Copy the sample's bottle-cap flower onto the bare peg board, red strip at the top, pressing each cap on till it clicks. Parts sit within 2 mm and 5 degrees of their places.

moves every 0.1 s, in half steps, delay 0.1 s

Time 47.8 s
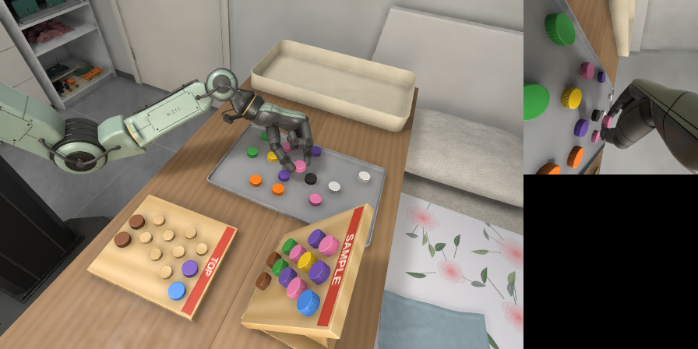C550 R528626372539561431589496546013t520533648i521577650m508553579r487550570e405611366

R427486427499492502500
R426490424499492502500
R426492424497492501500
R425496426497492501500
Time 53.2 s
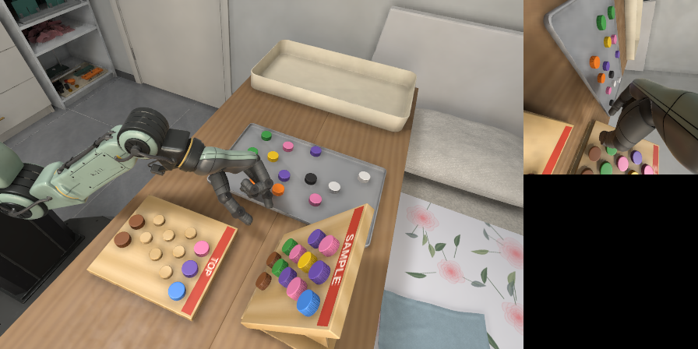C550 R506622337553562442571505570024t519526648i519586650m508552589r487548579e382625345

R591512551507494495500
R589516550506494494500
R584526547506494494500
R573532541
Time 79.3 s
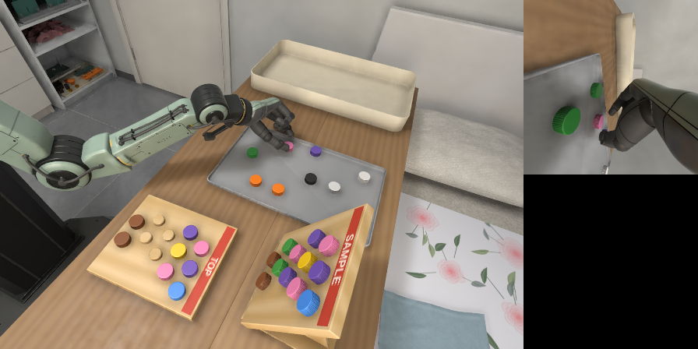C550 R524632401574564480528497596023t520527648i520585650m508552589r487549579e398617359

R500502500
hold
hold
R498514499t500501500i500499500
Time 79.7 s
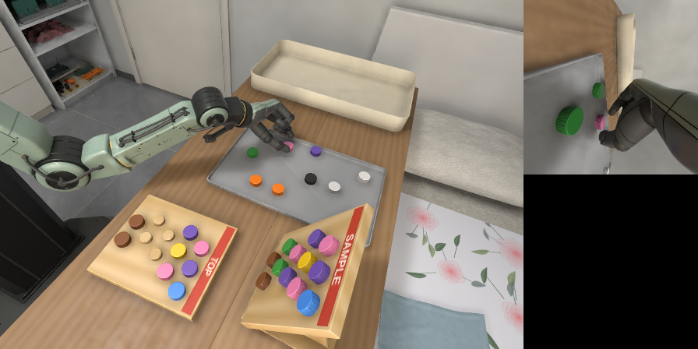C550 R524633401574564481528497596023t520527648i520585650m508552589r487549579e397617359

R499526497t500504500i500496500
R501518498t500508500i501492500
R500504500t500500501i500499500
Rt500504499i500496499m500500499r500500499
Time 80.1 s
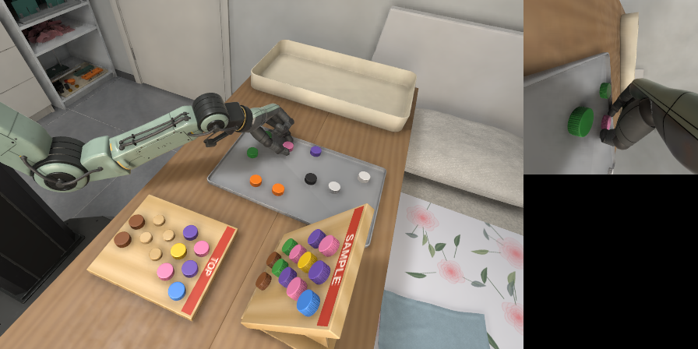C550 R524637401574564481528497596017t519530648i520581650m508552589r487549579e397618358

Rt501509498i501491498m500500496r500500497
Rt501513497i502488497r500500496
Rt501509498i501492498m500500496
R500498500m500500496r500500497
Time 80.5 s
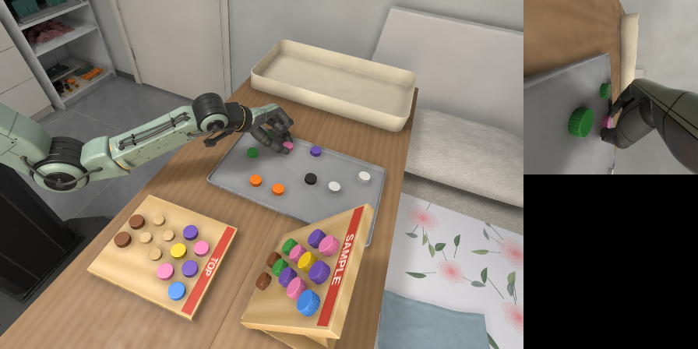C550 R524637401574564481528497596013t520533648i521578649m508553586r487549576e396618358

R496486495m500500496r500500497
R489472487500498500500m500500496r500500497
R472466468500496500500i501492498m500500496r500501497
R455464449500494500500
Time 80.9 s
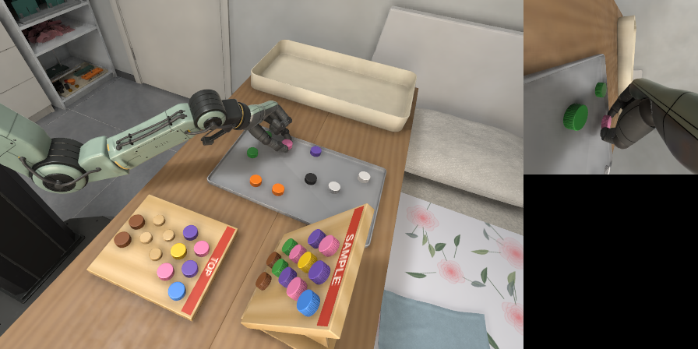C550 R522632399574564482526497596013t520534648i521578649m508553580r487549572e396618358

R443468434500490500500t501510498i502490498m500500497r500501497
R437474425500490500500t501512497i502488497m500501497r500501497
R435480424500490500500
R433486423499490502500m500501499r500502498
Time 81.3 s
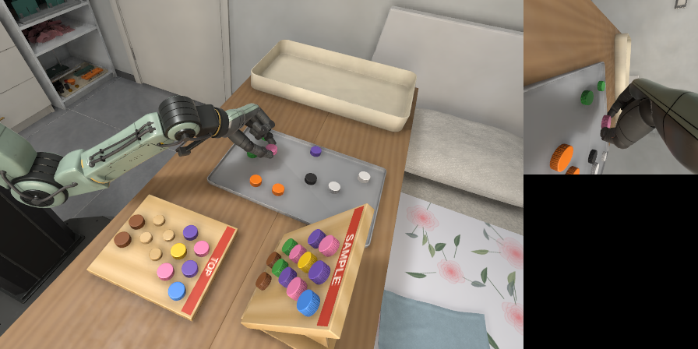C550 R511626387576564487520496598013t520534648i521578649m508553577r487550569e387623351

R431490422499490502500
R432492421499490502500
R432494421499490502500
R431496422499490502500
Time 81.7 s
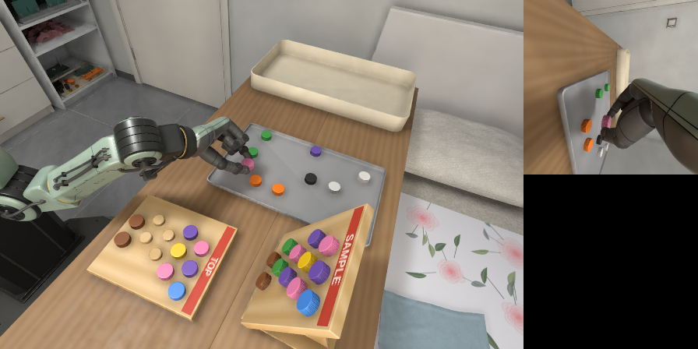C550 R494623368577564494511496599013t520534648i521578649m508554576r487552567e376626344

R431498422499490502500
R432500421499490502500
R432504421499490502500
R432506421499490502500
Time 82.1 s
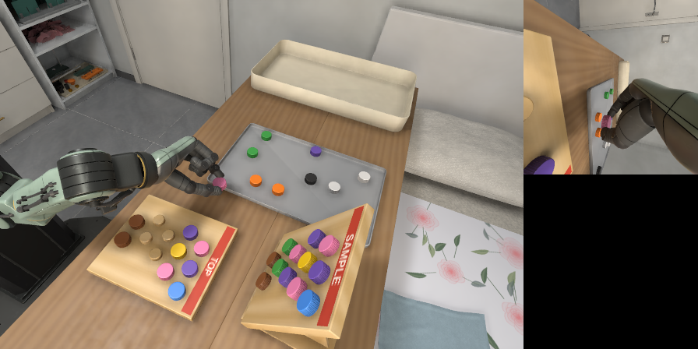C550 R478622351577563500502496600013t520534648i521578649m508554576r487552567e367628341

R431508422499490502500
R433510423498490503500
R439514429498490503500
R447518436499492502500
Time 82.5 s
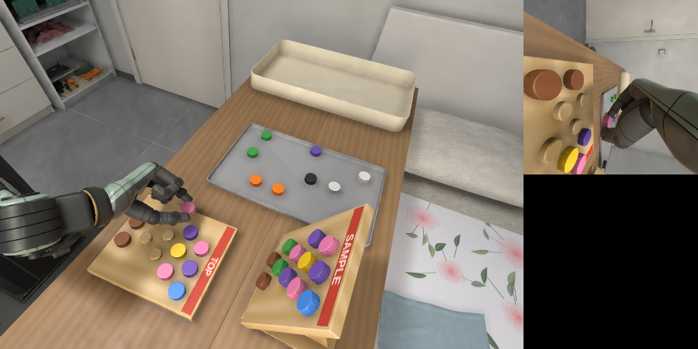C550 R465624336577563506495497600013t520534648i521578649m508554576r487552567e361629339

R462518453499494502500
R476516473
R489514487
R497510494499500502500
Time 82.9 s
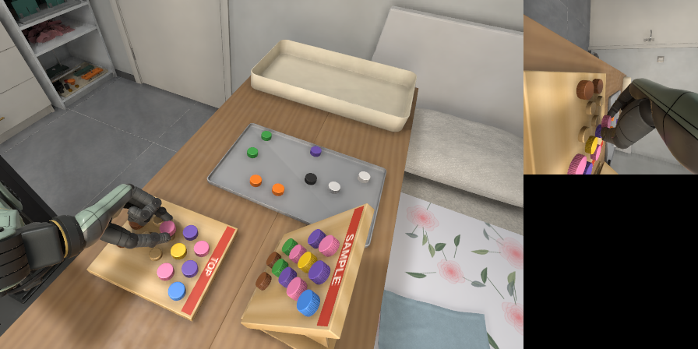C550 R455627326577563510490497599013t520534648i521578649m508554576r487552567e359629338

R499506497
hold
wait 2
R500502500
R500506500
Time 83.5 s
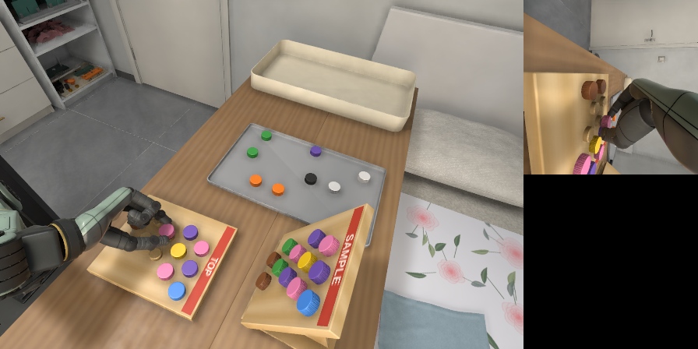C550 R455629326576564510490497599013t520534648i521578649m508554576r487552567e359629338

R499512502
R499514502
R500510500
hold
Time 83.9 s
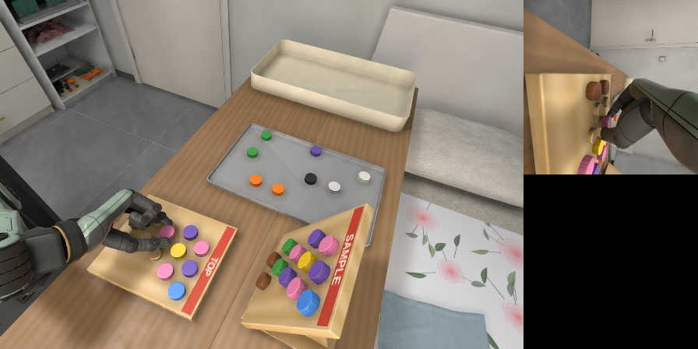C550 R455631326576564510490497599013t520534648i521578649m508554576r487552567e358629339

hold
hold
R500502500t501506499i501494499
R500506500t500499500i500499500
Ri500501500
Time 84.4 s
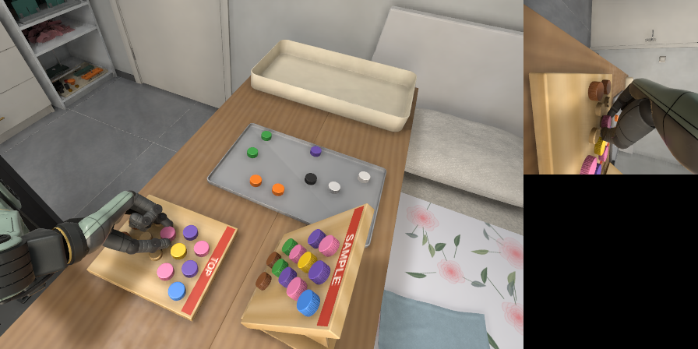C550 R455632326576564510490497599014t520533648i521578650m508554576r487552567e358629339

hold
R500500500t500499500i500501500
Ri500501500
Rt500498500i500502500
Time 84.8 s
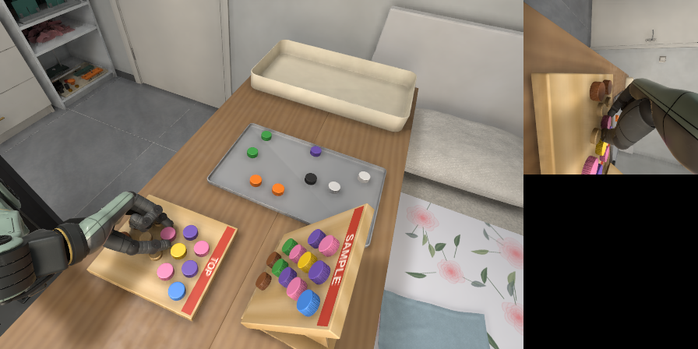C550 R455632326576564510490497599016t519532648i521580650m508554576r487552567e358629339

R500496500t500499500i500501500
R499486502493500501500t500499500i499501500m500499505r500498504
R500476500485500498500t500499500i499501500m500498508r500498506
R500476484480500498500t500498500i499502500m500498509r500499506
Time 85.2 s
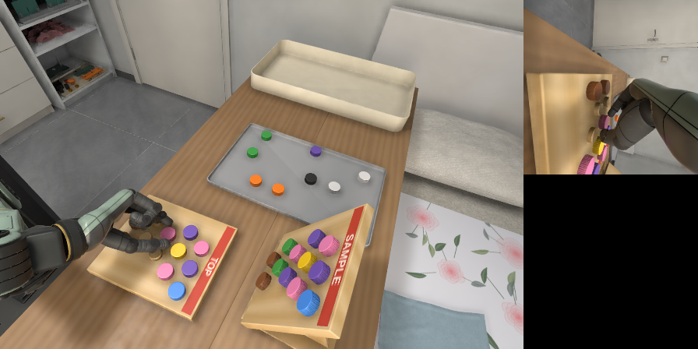C550 R455630326576564507490501599018t519530648i520582650m508553579r487551569e358629339

R499482465480500498500m500498505r500499507
R499494465488500498500m500499504r500499506
R499506477496500500500m500500503r500499505
R500518491m499502503
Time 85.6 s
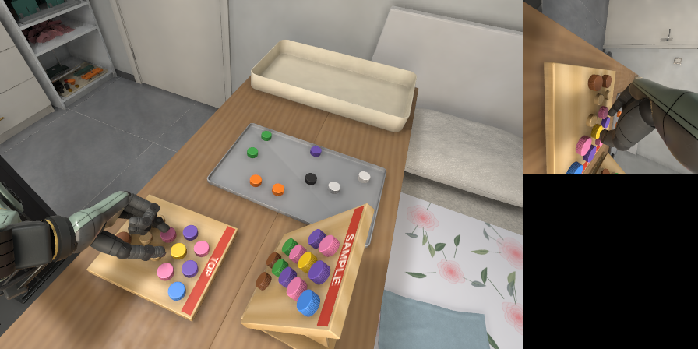C550 R455627319577563500490512599019t519529648i520584650m509550587r487549578e361629337

R500526500m499501502
R499522502m500501502
Ri500502501m500501501
R501520498
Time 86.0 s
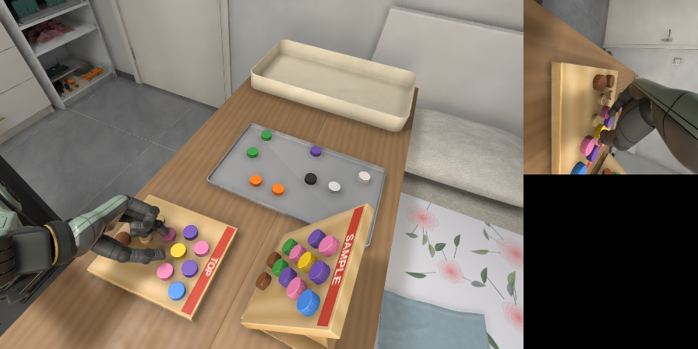C550 R455629319578562501490512599019t519529648i520582649m508552589r487549580e360629337

hold
R501518498
R502502501i500503501
R507484504
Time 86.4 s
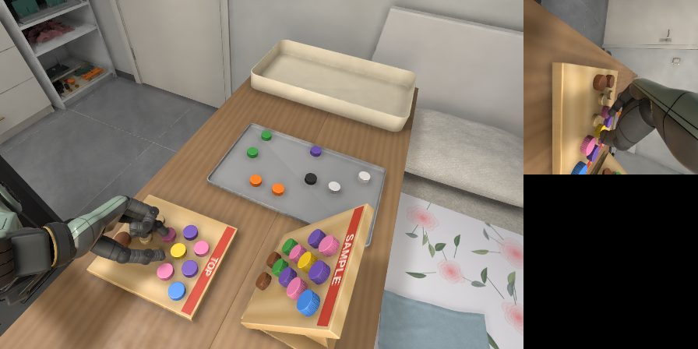C550 R454629319578562501490511599020t519529648i520583650m508552589r487549580e360629337

R530472524499496502500
R554470547500492500500i499500500
R571478561503488499500i500499500
R579486567505488498500
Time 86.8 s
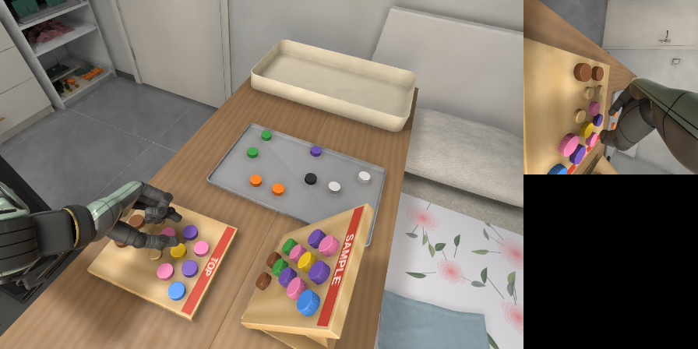C550 R461624324577564503487511599021t519529648i520585651m508553589r487549580e366628334

R579492567505488498500
R578494569505488498500
R578496569505490498500
R581498568505490498500
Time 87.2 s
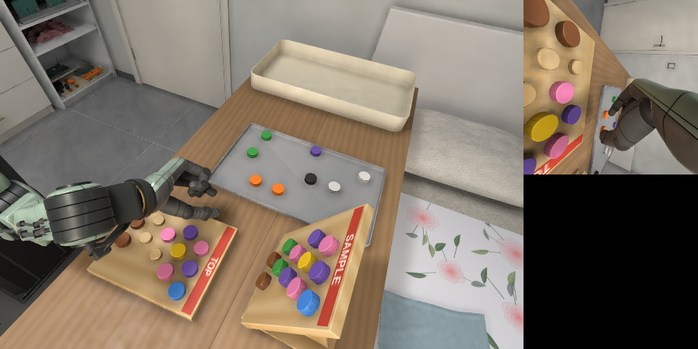C550 R481622341576563513478508597021t519529648i520585651m508553589r487549580e378625333

R581500568506488497500
R581502568506488497500
R579502567505488498500
R579502567505488498500
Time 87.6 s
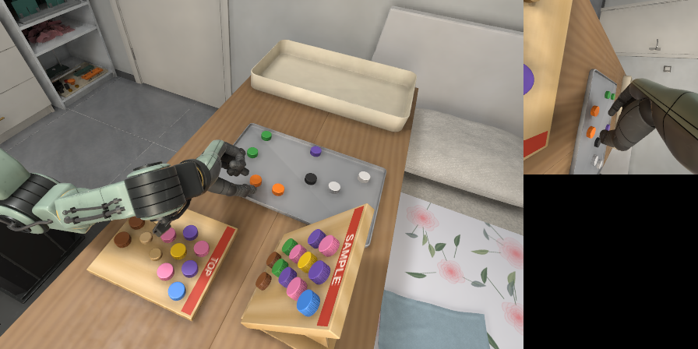C550 R499622357575562522469504595021t519529648i520585651m508553589r487549580e392620334

R581504568505490498500
R581506568506490497500
R579508567506490497500
R578510565504490497500
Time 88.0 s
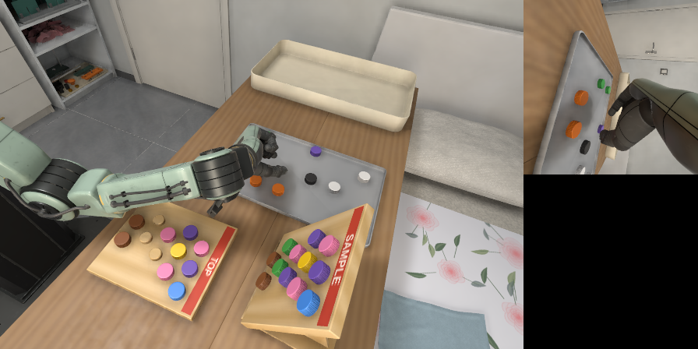C550 R517624373573561531461501592021t519529648i520585651m508553589r487549580e407613337

R572510559504490497500
R564512554504490497500
R556514548503492499500
R546514540503496499500
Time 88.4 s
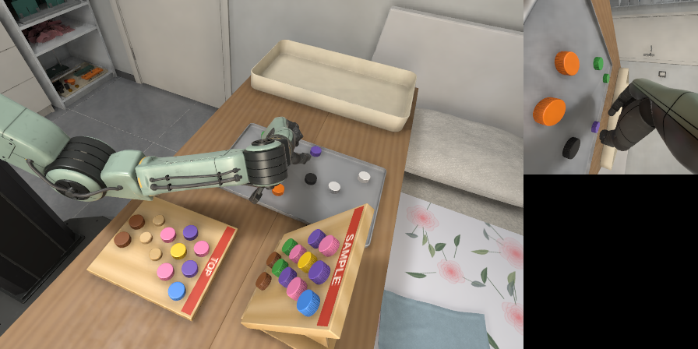C550 R532626386571559538454499589021t519529648i520585651m508553589r487549580e421601341

R541514532503496499500
R540516532503494499500
R532518525503496499500
R524520518
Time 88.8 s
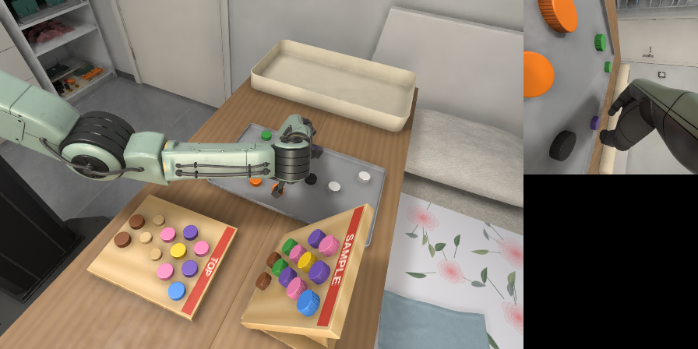C550 R541630394570558542450497587021t519529648i520585651m508553589r487549580e433589344

R515518511
R504512505500498500500
R500508500
hold
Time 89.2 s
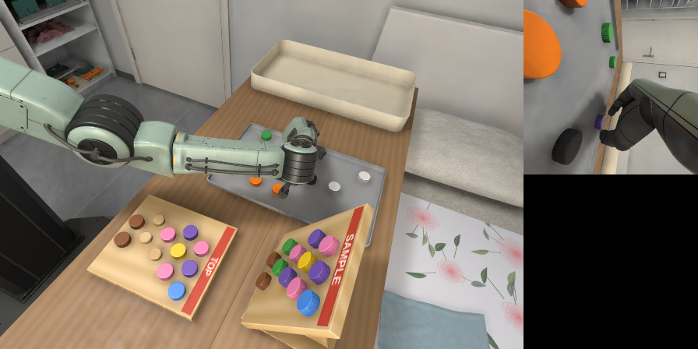C550 R544633396569558543449496586021t519529648i520585651m508553589r487549580e438581346

hold
hold
R500512500t500501501i500495500
R500524500t500503501i500493500
R501518498t500504500i500493499
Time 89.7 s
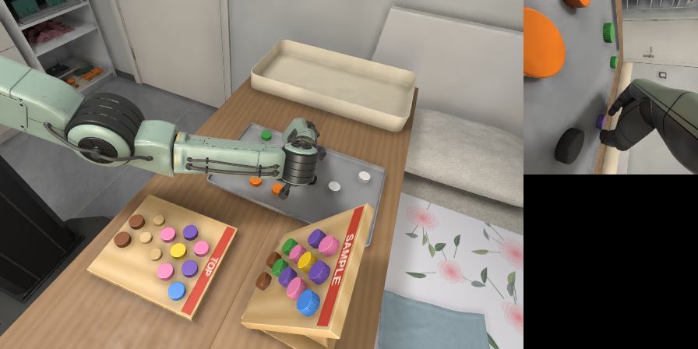C550 R544634396569558543449497586020t519529648i520584651m508553589r487549580e439580345

R499514497t500506500i501494500
Rt500505500i501493499
Rt500501500i501494499
Rt501505499i502489498m500500499r500500499
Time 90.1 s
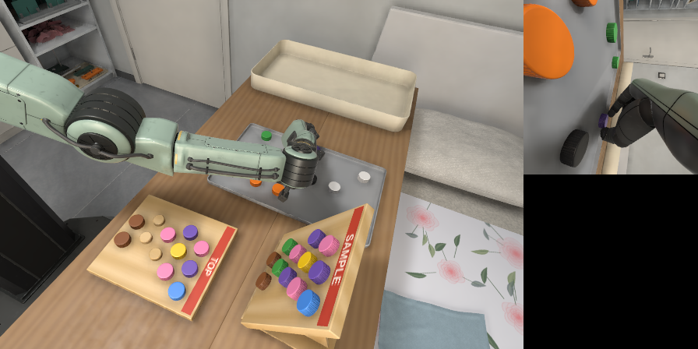C550 R544635396569557544449496586014t519534649i520582651m508553589r487549580e440578345

Rt501509497i503484496m500500496r500500496
Rt501513496i503480495
R499508497t501511497m500500496r500500496
R500500496t502511497m500500496r500500497
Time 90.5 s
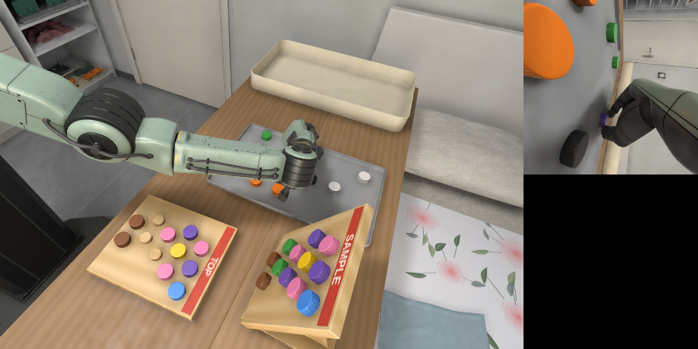C550 R544635396569557544449496586009t519537648i520579651m508553586r487549576e440578345

R497500485m500500496r500500497
R492504477i502490497m500500496r500501497
R493506484t502504500i501496499m500500496r500501497
Rt502501500i500499500r500501497
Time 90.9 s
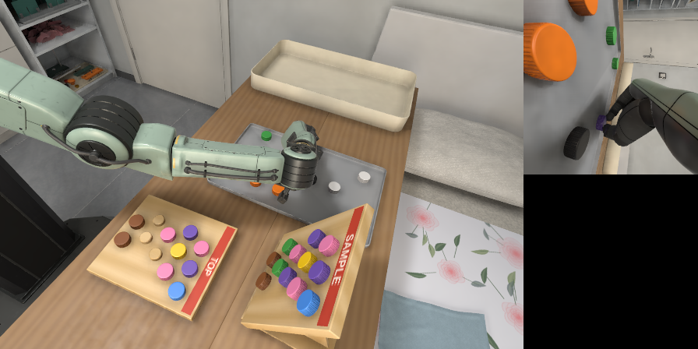C550 R543634393569558543449496586000t518542647i522568648m508553581r487549572e438581344

R499506497t502499500i500501500m500501497r500501497
Rt501497501i499502501m500501500r500501499
Rt501498501m500500501r500500501
Rt500499500i500499500
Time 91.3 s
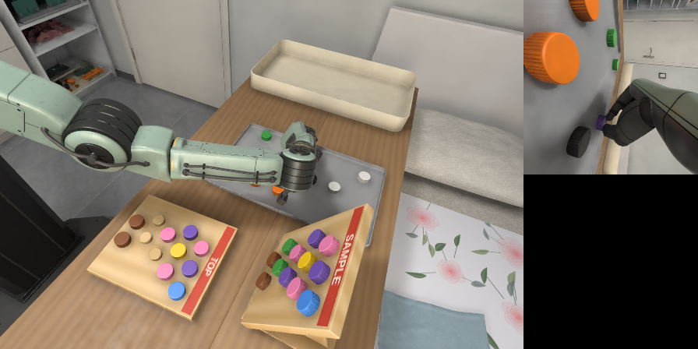C550 R543634393569558543449496586002t518542647i521571650m508554578r487551569e437582344

Rt501500500m500499500
Rt500499500i500499499
R501504498t501499500i500500499
Rt501498500
R501504498t501496501i500502500
Rt502489501i499508500m500500502r500499502
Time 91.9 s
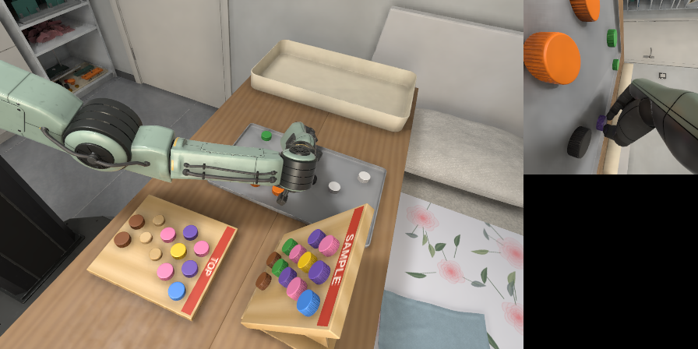C550 R543635393569558543449497586001t517542647i521571649m508553578r487550570e437582344

Rt502483502i498515501m500501505r500498506
Rt503482502i498512501m500500505r500499506
R501504498500502500500t505485502i499506501r500499506
Rt506491500m500500503
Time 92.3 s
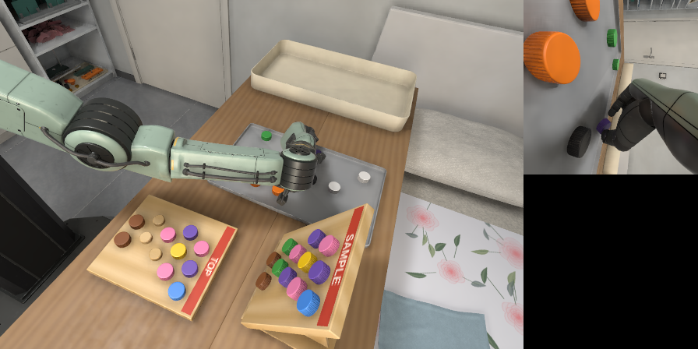C550 R543635393569558543449497586019t516530648i520583649m508553582r487549574e438582344

Rt502500500
R498500499t500504500m500500503r500500501
Rt498507500m500500503
hold
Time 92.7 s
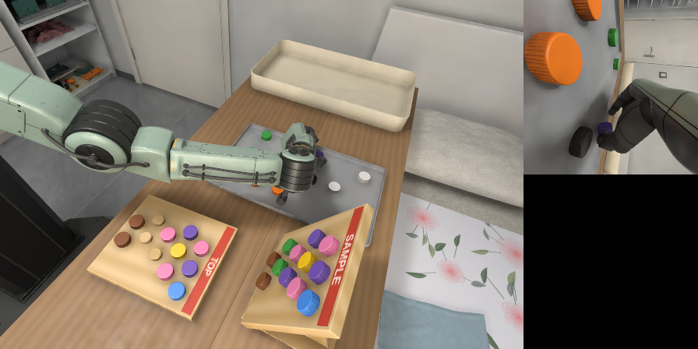C550 R543635393570558543450497586029t521521649i520586650m508553586r487548579e437582344

Rm499500502
Rt500502500
hold
Rm500500501
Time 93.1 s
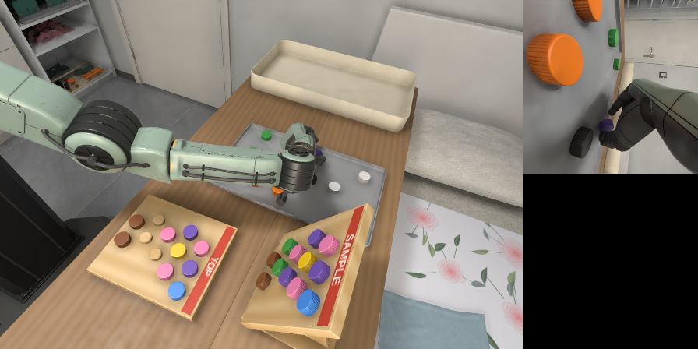C550 R543635392570558543450497587024t519526649i520586650m508552589r487548579e437583344

hold
hold
R498496503
R493494508t500501500
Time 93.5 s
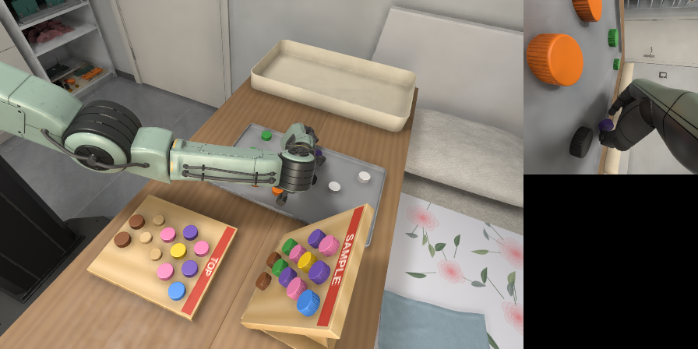C550 R543635393570558543450497587024t519526649i520586650m508552589r487548579e437583344

R492494509
R495494509
R497496505
hold
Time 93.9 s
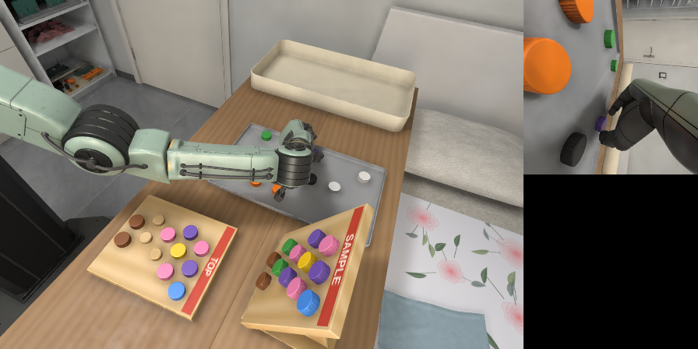C550 R542634394570558542450497587023t519527649i520586650m508552589r487548579e435586345

hold
R500502491
R500504484
R498502487
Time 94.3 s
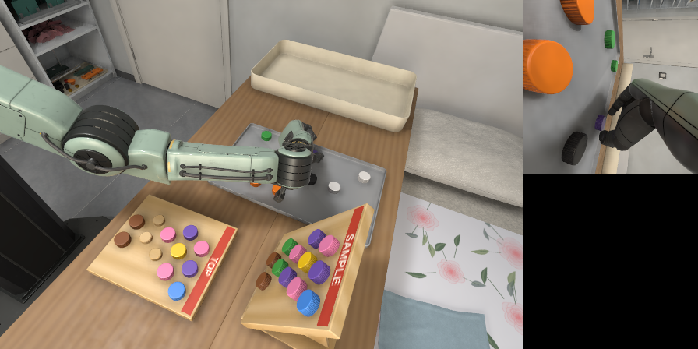C550 R542634393570558543450497587023t519527649i520586650m508552589r487548579e435586345

R498500495
hold
hold
R501510498t500503500i500496500
R499518497t500505500i500494500
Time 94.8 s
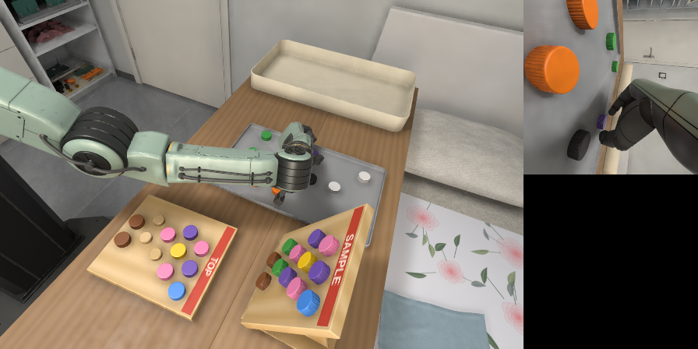C550 R541634392570558543450497586023t519527649i520586650m508552589r487548579e435586344

R499514497i500494500
Rt500504500i501494500
Rt500504500i501495500
Rt500499500i500498500
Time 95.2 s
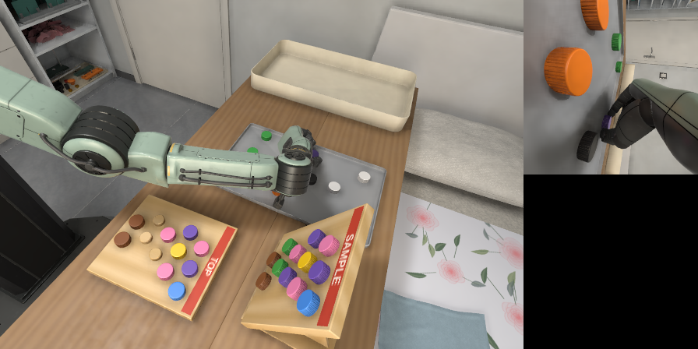C550 R541637392570558543450497586015t519532649i520580650m508552589r487548579e435585343

Rt501505499i501494498m500500499
Rt501510498i501489497m500500496r500500497
R500498500t502515496i502486496r500500496
R495486497m500500496
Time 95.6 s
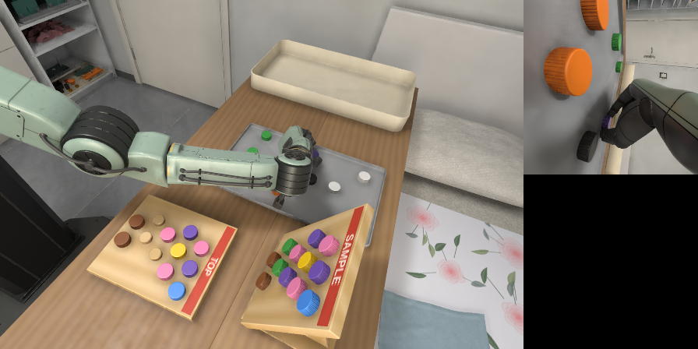C550 R541637392570558543450497586014t519532649i521577650m508552589r487548579e435585343

R487474490500502500500t502515496m500500496r500500497
R475472479500504500500m500500496r500500497
R464474470500504500500m500500496r500500497
R459476468500504500500m500500496r500501497
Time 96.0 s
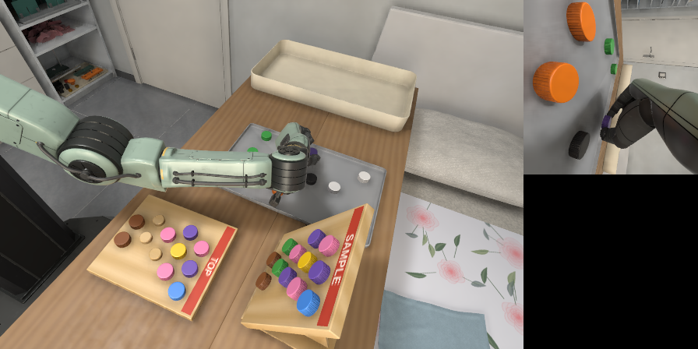C550 R539632389570558541451497587012t520533648i521577650m508553582r487548574e430592343

R454478463501506498500m500500496r500501497
R447482456503508499500
R441484450502508501500m500501497r500501497
R431486443500510500500
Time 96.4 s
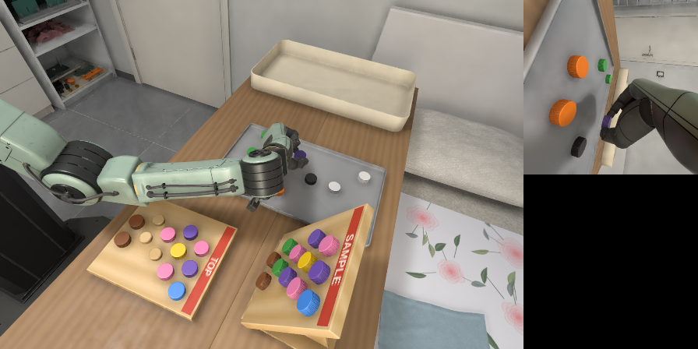C550 R528627381573557538456497590012t520533648i521577650m508553578r487549570e418604339

R423488436500510500500
R418488433500512500500r499502499
R418490433500512500500
R420494434502510501500
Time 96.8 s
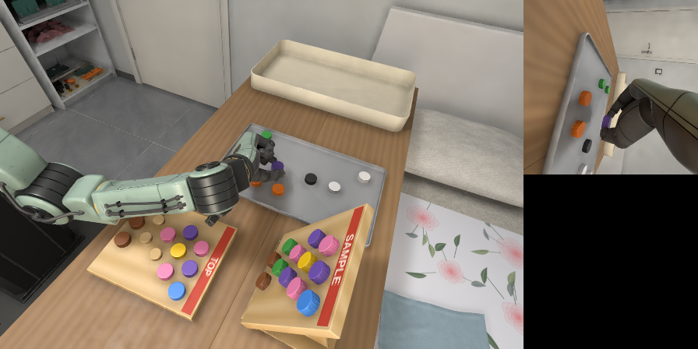C550 R514624368575557532463497593013t520533648i521577650m508554576r487550568e402615336

R421496433502510501500
R419498432500512500500
R419498432500512500500
R420500434499512502500
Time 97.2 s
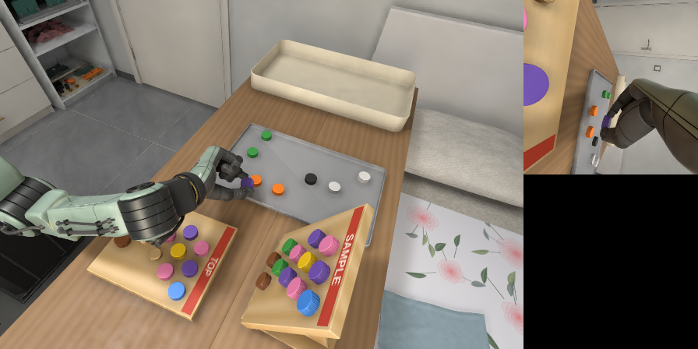C550 R493623351578557524472497596013t520533648i521577650m508554576r486552567e386623333

R421502433499512502500
R421502433500512500500
R418504433500512500500
R418508433499510502500
